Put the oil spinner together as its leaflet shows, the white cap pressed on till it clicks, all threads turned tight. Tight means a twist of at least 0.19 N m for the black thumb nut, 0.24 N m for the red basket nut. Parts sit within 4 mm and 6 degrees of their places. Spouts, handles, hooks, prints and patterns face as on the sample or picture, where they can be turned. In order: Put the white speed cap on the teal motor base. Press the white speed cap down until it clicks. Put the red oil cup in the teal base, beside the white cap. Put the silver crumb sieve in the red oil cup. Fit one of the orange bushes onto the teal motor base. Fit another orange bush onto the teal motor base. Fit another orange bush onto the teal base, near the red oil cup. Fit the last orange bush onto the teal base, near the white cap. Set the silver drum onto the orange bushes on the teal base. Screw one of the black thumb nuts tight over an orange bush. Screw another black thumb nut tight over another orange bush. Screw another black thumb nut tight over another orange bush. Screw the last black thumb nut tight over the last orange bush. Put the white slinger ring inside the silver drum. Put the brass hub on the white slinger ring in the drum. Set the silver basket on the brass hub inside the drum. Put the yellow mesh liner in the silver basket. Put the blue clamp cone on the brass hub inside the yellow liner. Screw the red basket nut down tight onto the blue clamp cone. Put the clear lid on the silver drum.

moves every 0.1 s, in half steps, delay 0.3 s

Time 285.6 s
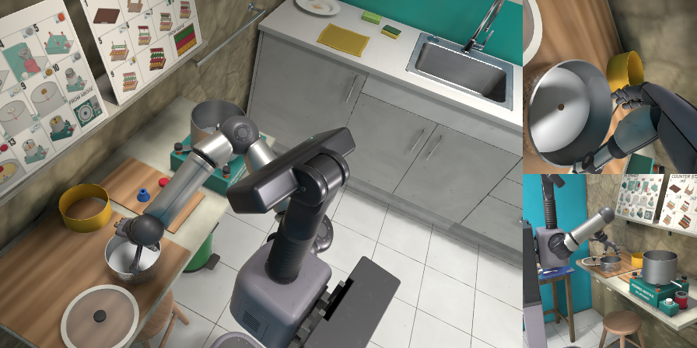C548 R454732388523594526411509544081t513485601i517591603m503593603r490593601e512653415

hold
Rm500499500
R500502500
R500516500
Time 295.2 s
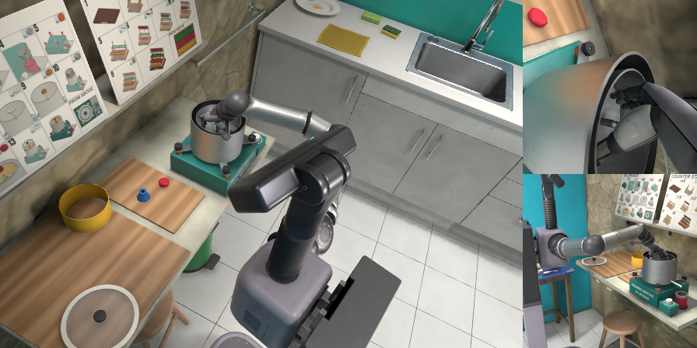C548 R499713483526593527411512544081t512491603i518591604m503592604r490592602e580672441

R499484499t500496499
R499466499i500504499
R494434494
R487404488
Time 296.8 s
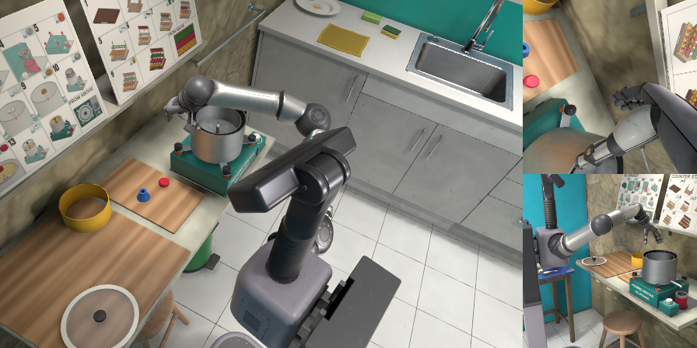C548 R473693465525593527410512542081t512490603i518589604m503589605r490590602e558655438

R389566416497496503500e392512471
R389568416499494501500e389518466
R389568416497494503500e389526460
R389570416e389534454
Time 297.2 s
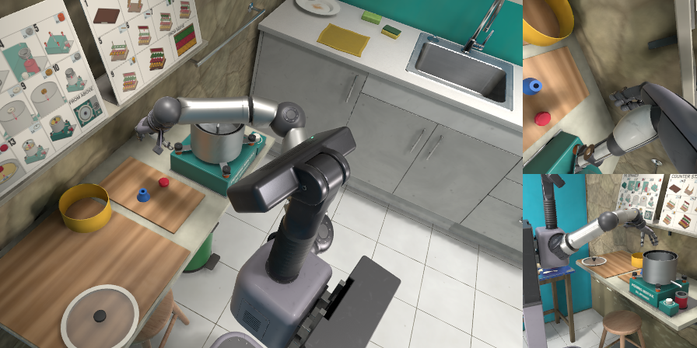C548 R453704450524594526409513539081t512490603i518589604m503589605r490590602e541654435

R389570416497496503500e390544447
R391570417499496501500e391552437
R392568419499494501500e395560430
R395568419499494501500e401566421
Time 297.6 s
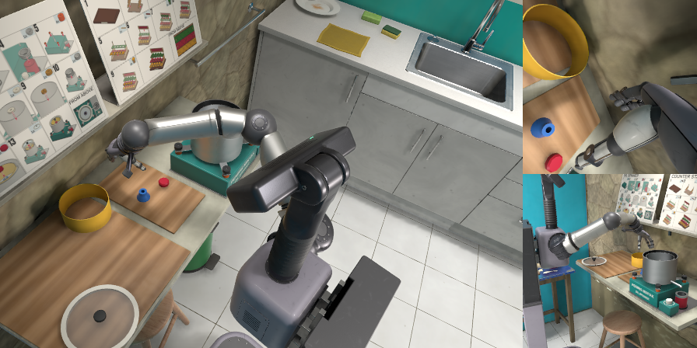C548 R436715438523594525408512536081t512490603i518589604m503589605r490590602e524658429

R407560427e415566421
R424548438499496501500e432562429
R450532457
R473516477500498503500
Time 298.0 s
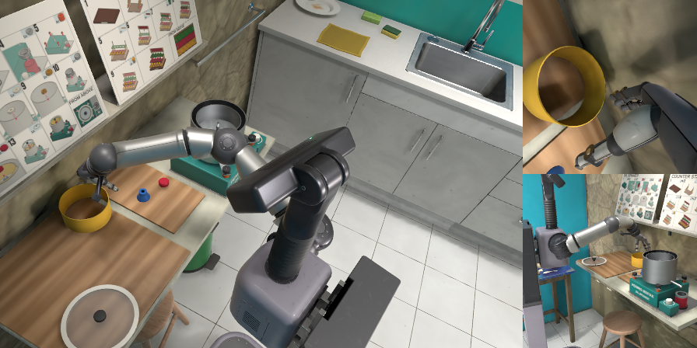C548 R418726425522595524407513534081t512490603i518589604m503589605r490590602e506667419

hold
hold
hold
R501502499
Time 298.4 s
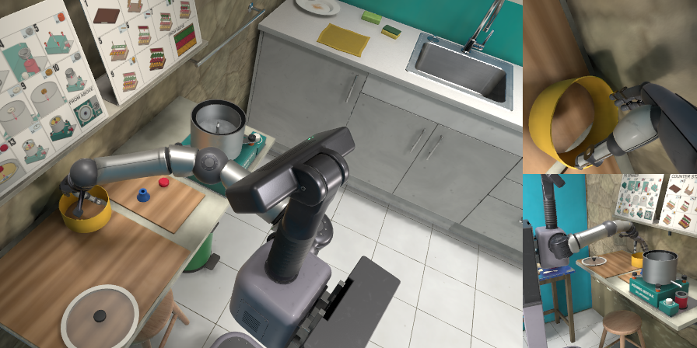C548 R410732418521595524406512532081t512490603i518589604m503589605r490590602e497675409

R501516501
R503534503
R501554501
R501566499
R501568499
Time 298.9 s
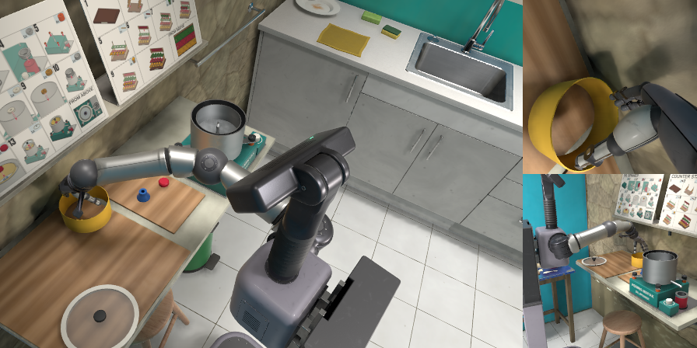C548 R410733419520595524406512532081t512490603i518589604m503589605r490590602e497676409

R501560499
R501540499
hold
hold
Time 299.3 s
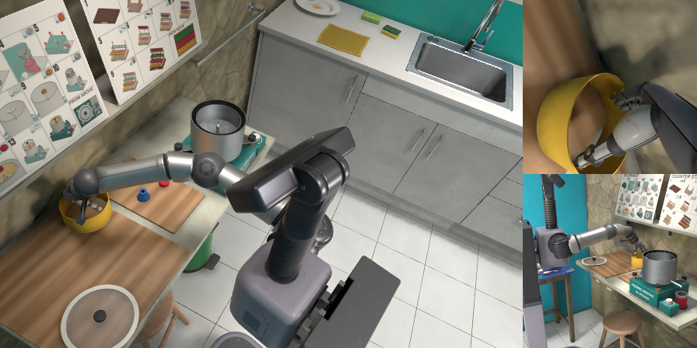C548 R410742419520595524406512532081t512490603i518589604m503589605r490590602e496680409

hold
hold
R503500497t500495498i500506497m500507498r500506497
Rt500488494i500511493m500515492r500512493
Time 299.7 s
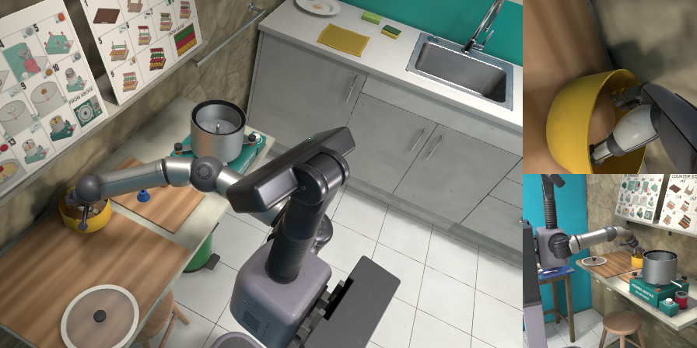C548 R410747419520595524406512532081t512490603i518589604m503589605r490590602e495682408

R506500497t499482489i500519488m500517489r500520486
R506500497t501482487i500514489m500513490
R506502497t500477483i500511491m500513490
R506502497t503473479i500507494m499514490r499511492
Rt504469475i500508494m499517488
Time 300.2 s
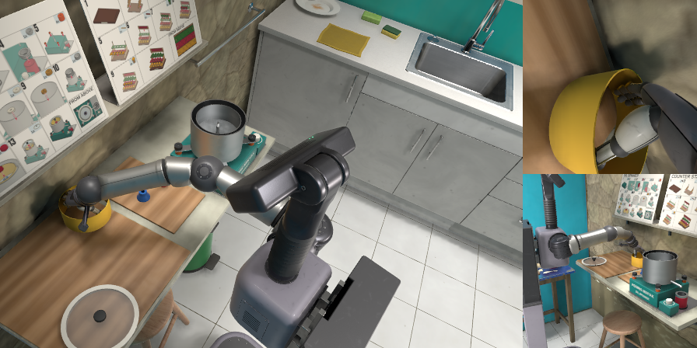C548 R410748419520595524406512532081t511489602i518599598m504596601r490600596e496682409

Rt504466472i501508494m499520487r498512491
R503498497t502463469i501509494m499522486r497513490
Rt504460465i501510493m499523484r496514490
Rt507457461m499524483r496514490
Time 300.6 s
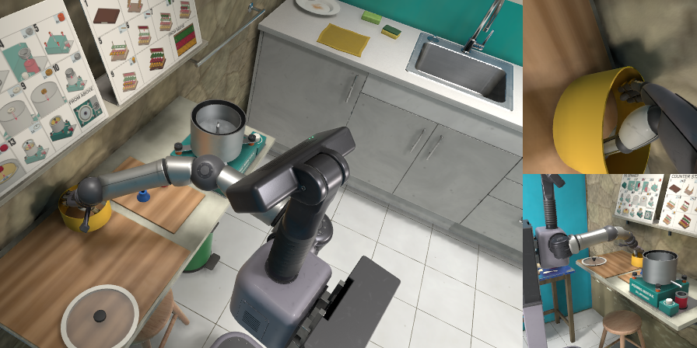C548 R411748419520595524406512532081t510493601i517605593m504599596r492604592e496682409

Rt509457461i502511492m499525482r496514490
Rt513456461i502511491m500526481r495515489
Rt515456461i503512491m500527480r495515488
R511490505t516455460i503512490m500527478r495515487
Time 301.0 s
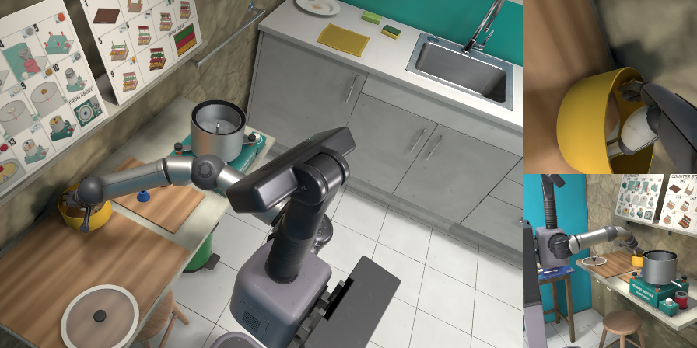C548 R411748419520595524406512532081t502494601i516606592m503602594r491606590e496682409

R523478514500502500500t515454460i503511490m500526477r495515487
R543456530t514453460m501526477r494515487e538454547
R562436543t514453461i504510491m501526477e556438562
R576418554500504500500t513452460e572430572
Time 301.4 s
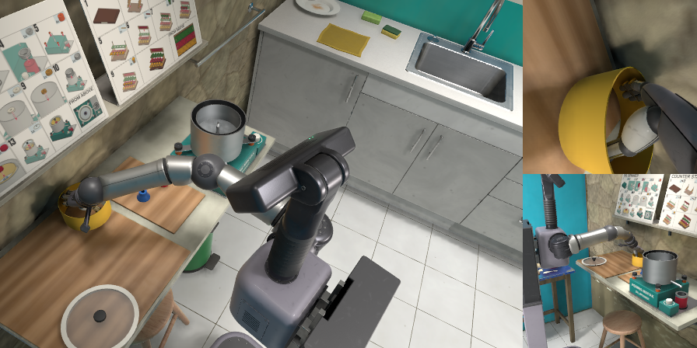C548 R411748419520595524406512532081t503496602i516609591m503606594r491609589e496681410

R586408558t512452460m501525477r493514487
R589402560500504500500i504509492
R589400560500504500500m502524477
R589398560t511451461r492513487
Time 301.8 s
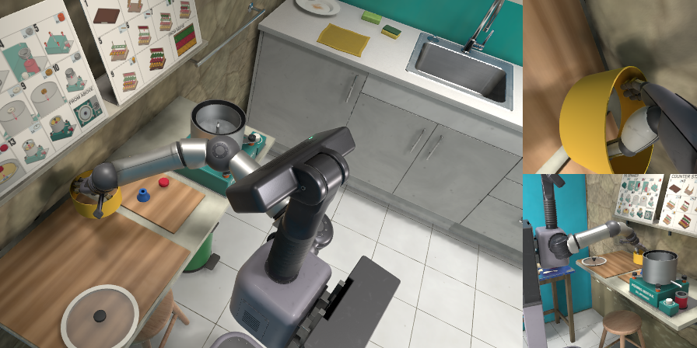C548 R419740425520595524406512533081t504498603i517610589m503609593r491611588e504673418

R588398559499504499500t510451460e596452542
R588398559499504499500t509451461i505508493e597460538
R588398559t509451460r491513487e594468532
R588398559501504499500m503523477e594470526
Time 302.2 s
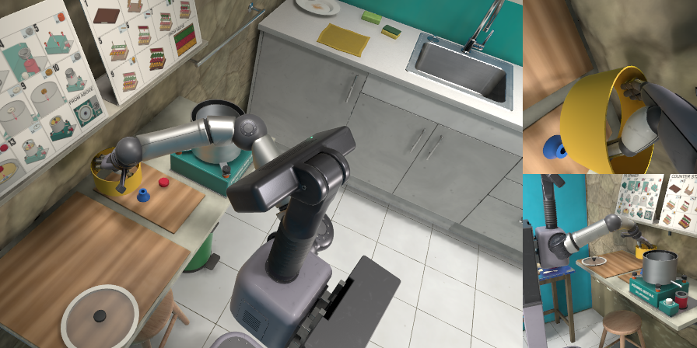C548 R435723436520595524407511535081t503499603i517611589m503609592r491611588e518661427

R588400559501504499500t508451460
R589402560501504499500t508451461i505508494r490513488
R590406562500504500500t508451460
R593410565500504500500t508451461i505507494
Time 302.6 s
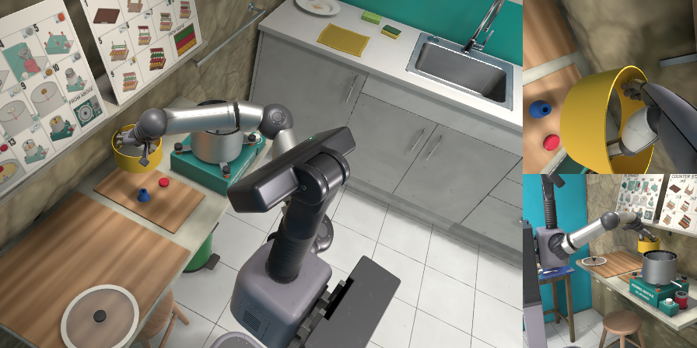C548 R447709445521595523408512537081t503499603i517611589m503609592r491611588e534655433

R598416566500504500500t508451460e585502512
R602426570501504499500t508451461e582510512
R605438573501506499500t508451460r490512488
R609456577t508451460
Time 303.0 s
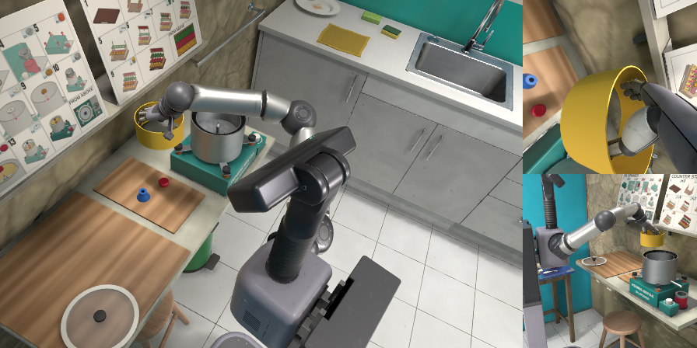C548 R463692456521595523409511539081t503499603i518611589m503610592r490611588e548652436

R612478580500506500500t508451460i504506494
R612504577t508451461i504506495
R608526576499504499500t508451460
R590538562500504497500t508451460m503523477r490512488e567556511
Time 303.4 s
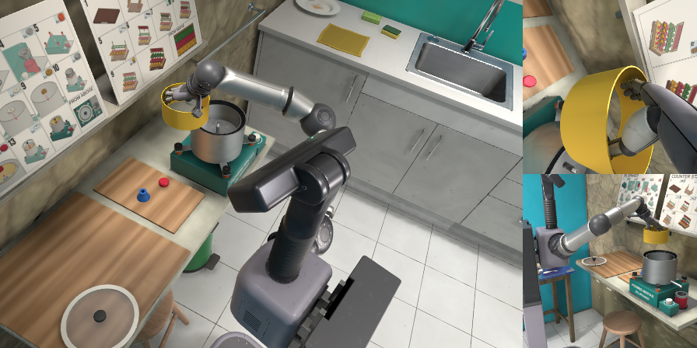C548 R477684467522595522410511541081t503499603i518611589m503610592r490611588e561654437

R570540548t508451460
R542532529t508451460
R520518514500502500500t508451460
R507506504t508451461i504505496
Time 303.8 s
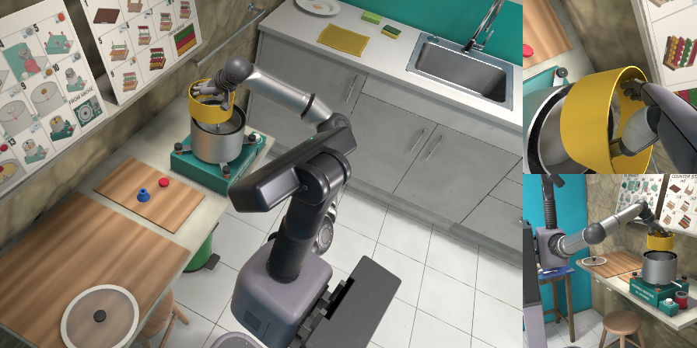C548 R496687480523595521411512544081t503499603i518611589m503610592r489611588e574661439

Rt508451460
Rt508451461
Rt508451460i503505496
R501500496501500501500t508451461r491512487
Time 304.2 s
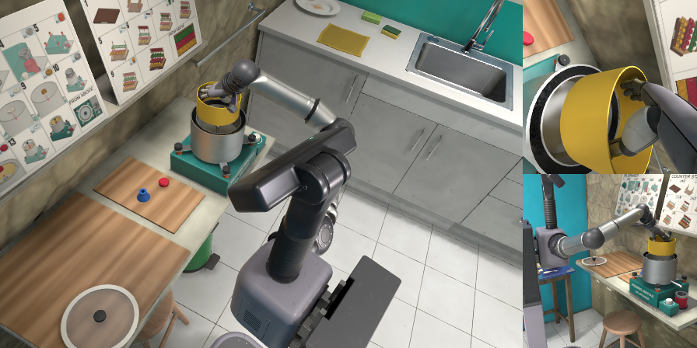C548 R500690483523595521411512544081t503499603i518611589m503610592r489611588e578666440

R504504493504500501500t508451460
R508512491506500503500t508451460
R508528491t508451460i503504496r492512488
R506544494t508451461
R501560496t508451460
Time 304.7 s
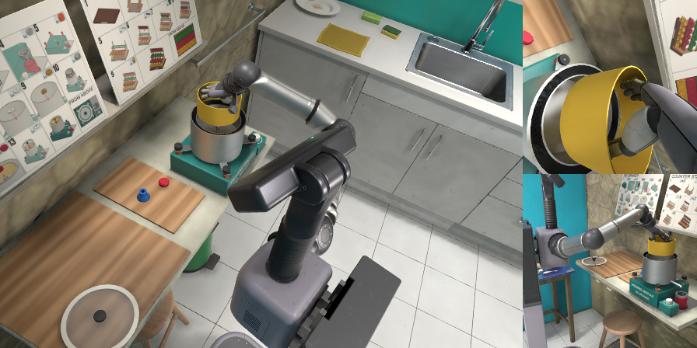C548 R500691483523595522411511545081t503499603i518611589m503610592r488611587e579666440

R499568499t508451461i502504497m503523478
R497574497t508451460r493512488
R498572496t508451461
R500564497t508451460
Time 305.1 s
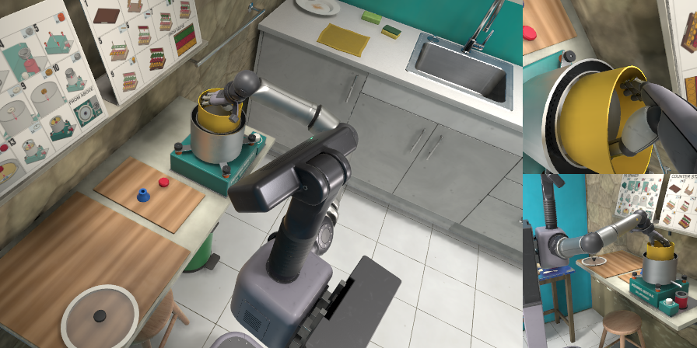C548 R501698482522595523411510545081t503499603i518610589m504610592r488611587e581670440

R500550497t508451461r494513489
Rt508451460
R500514497t508451461i501504498
Rt508451460
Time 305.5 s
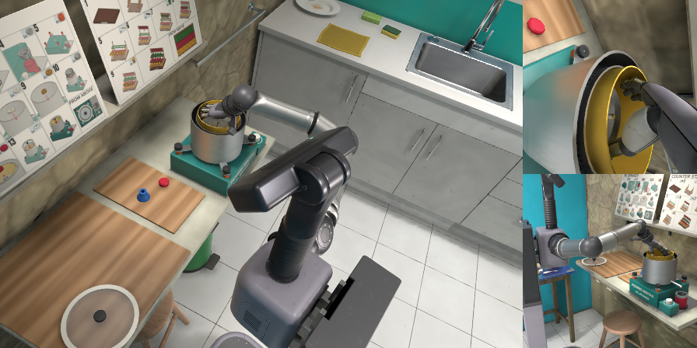C548 R501709482522595523411510545081t503499603i518611589m504610592r488611587e583674441

Rt508451461i501503498r494512488
Rt508451460r495512488
R499498499t508454468i500498501m502517486r496508493
R496498499t509472490i499488509m500496504r500493506
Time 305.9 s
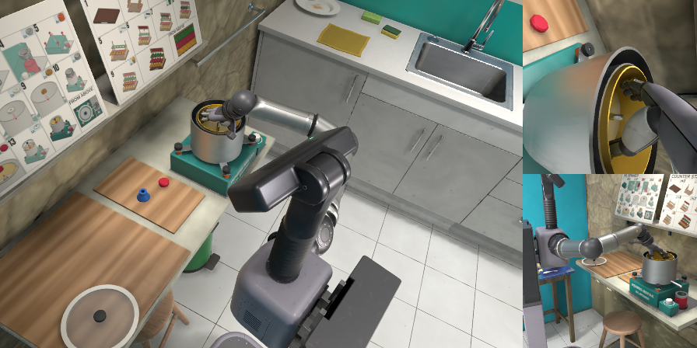C548 R501712482522595523411510545081t503499603i519611590m504610592r489611588e584675441

R494498500t510484497i499487510m500490508r500489509
R493500502t508488497i499486509m500489508r501489508
R493502502t505495499i500485508m500489507r501488508
R490498502t502500501i500493504m500488505r501487506
R486496503t501498500i500495503m500494503r500490504
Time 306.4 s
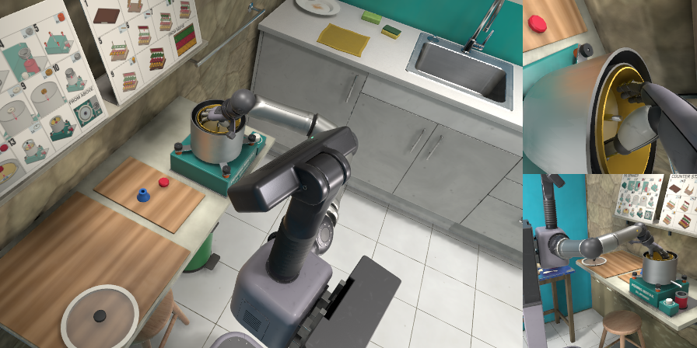C548 R501711482522595524411509545081t508493604i518602597m503602598r489605593e583674441

R483498503t500502501i500496502m500495501r500495502
R485500505t500509502i500494502r500498501
Rt500525504i500487503m500494501
R494498500t501500500i500499500m500499500r500499500
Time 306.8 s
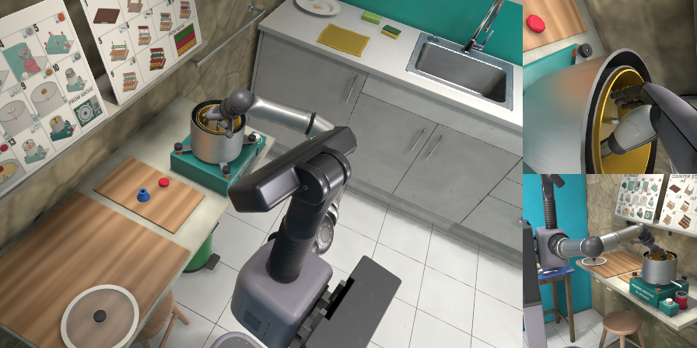C548 R499712483522595523411510545081t512490603i518591603m504589605r490590601e582673441

Rt500493498
hold
hold
Ri500501500
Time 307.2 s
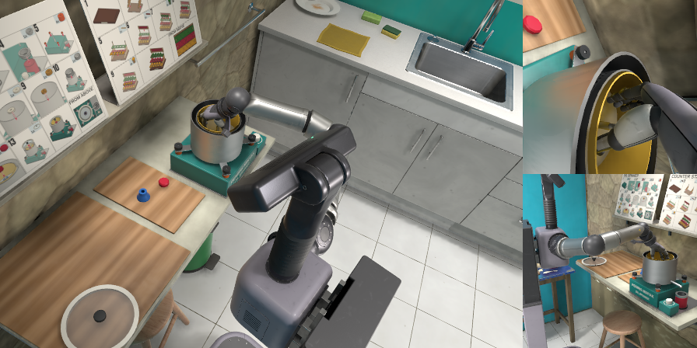C548 R498712484522595523411510545066t513504607i518581606m504585606r490588602e580672441

Rt500499500
hold
R500496497
hold
R500494497
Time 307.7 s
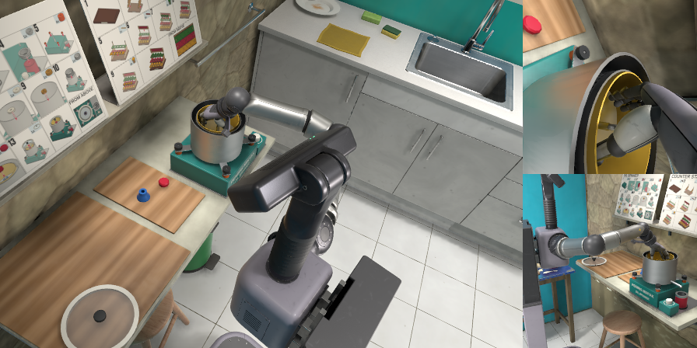C548 R497712484522595523411510545081t513492604i518587605m504587605r490587602e580672441

R499484499
R499468499
R499440499
R498412496
R493402490499500501500e483470495
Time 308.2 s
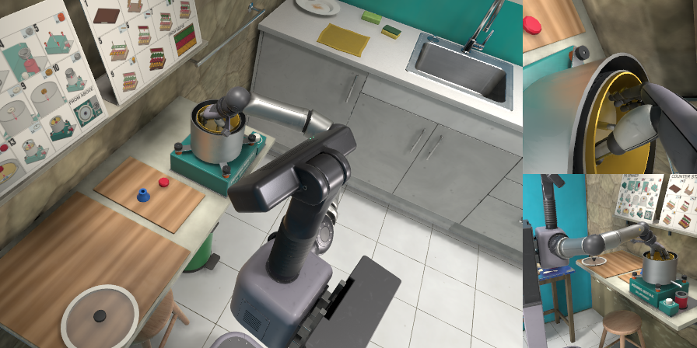C548 R497711484522595523411510545081t513492604i518587605m504587605r490587602e580672441

R483404483497500503500
R465424470496500504500
R448444456493500507500
R429472441492500509500
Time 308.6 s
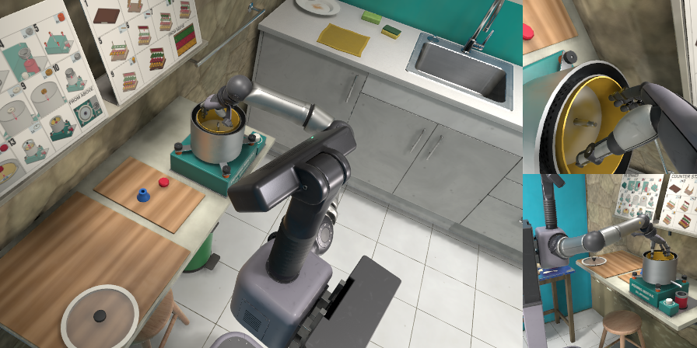C548 R497700484522595523411510545081t513492604i518587605m504587605r490587602e578668441

R414496428489502512500
R409524424489502512500
R414546428489502512500e453494505
R429572441490500510500
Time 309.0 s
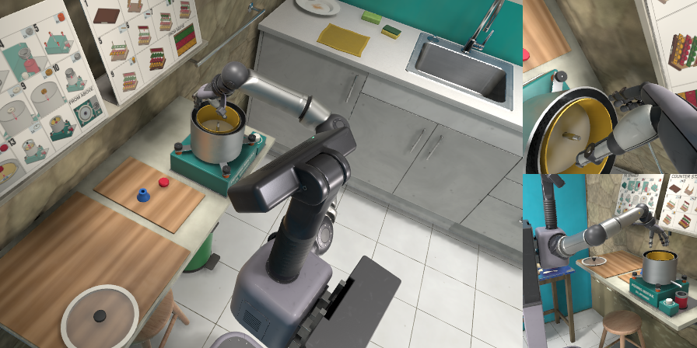C548 R492690479519596521411509545081t513492604i518587605m504587605r490587602e573662440

R447592454493500507500
R465610467494500506500
R478620479
R488612486
